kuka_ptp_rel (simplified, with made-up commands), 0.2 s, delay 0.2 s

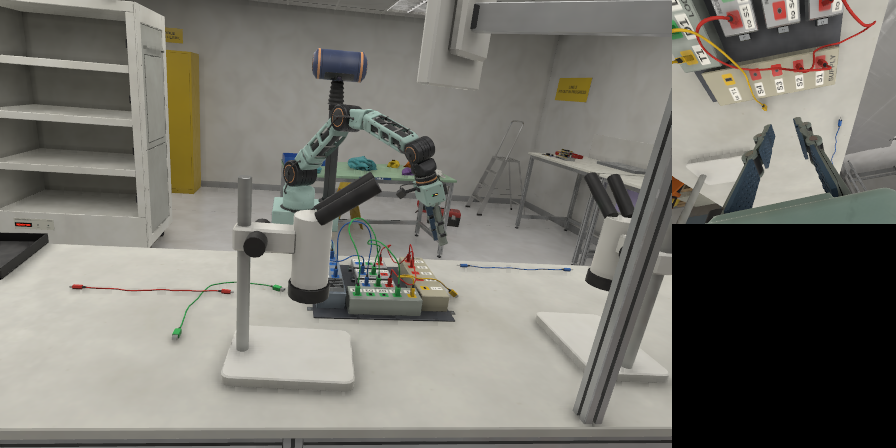R joints -34 42 -4 62 24 67 109, 543 427 187, -2 37 -93, -100 -8 0, 36. Torso joints 430. Base. Camera 1758 -45 606, -94 11 -31, 9 99 8

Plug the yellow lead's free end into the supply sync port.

PTP_REL {A1 0.36, A2 6.55, A3 0.01, A4 -6.47, A5 0.08, A6 0.03, A7 0.39}
